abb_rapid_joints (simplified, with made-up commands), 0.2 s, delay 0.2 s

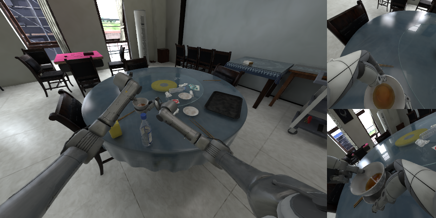R joints 42 21 -33 85 33 -41 86, 803 -11 121, 19 88 -44, 97 -25 -8, 99, tips 9 -7 134, 25 113 135, 6 105 136, -11 102 131. L joints 64 11 -28 67 21 -93 114, 843 47 176, 28 -55 -79, -46 -80 39, 0, tips 17 -44 134, 18 -57 135, 7 -49 67, -11 -46 60. Torso joints 638. Camera 142 -20 601, 78 -17 -60, -21 -98 0
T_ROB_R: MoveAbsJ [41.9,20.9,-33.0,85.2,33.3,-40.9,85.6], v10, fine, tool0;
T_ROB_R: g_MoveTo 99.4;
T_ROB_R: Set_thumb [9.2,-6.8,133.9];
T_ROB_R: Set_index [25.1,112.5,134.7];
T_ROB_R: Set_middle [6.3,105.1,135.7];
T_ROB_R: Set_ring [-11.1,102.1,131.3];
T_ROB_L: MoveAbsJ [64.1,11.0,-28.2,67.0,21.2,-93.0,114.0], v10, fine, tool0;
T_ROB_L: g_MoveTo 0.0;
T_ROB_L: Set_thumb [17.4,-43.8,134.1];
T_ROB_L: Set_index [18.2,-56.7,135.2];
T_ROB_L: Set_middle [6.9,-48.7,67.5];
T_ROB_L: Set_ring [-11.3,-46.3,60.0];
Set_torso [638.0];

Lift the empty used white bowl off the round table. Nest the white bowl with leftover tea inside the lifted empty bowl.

T_ROB_R: MoveAbsJ [41.8,20.9,-32.9,85.3,33.2,-40.9,85.7], v10, fine, tool0;
T_ROB_R: g_MoveTo 84.3;
T_ROB_R: Set_thumb [7.3,13.6,137.0];
T_ROB_R: Set_index [22.8,95.0,138.5];
T_ROB_R: Set_middle [6.4,96.9,135.6];
T_ROB_R: Set_ring [-11.1,101.9,131.3];
T_ROB_L: MoveAbsJ [61.7,9.8,-29.2,66.8,19.5,-90.8,114.7], v60, fine, tool0;
T_ROB_L: Set_thumb [18.4,-58.8,128.1];
T_ROB_L: Set_index [20.2,-42.7,129.2];
T_ROB_L: Set_middle [6.9,-48.7,67.3];
T_ROB_L: Set_ring [-11.3,-46.3,59.9];
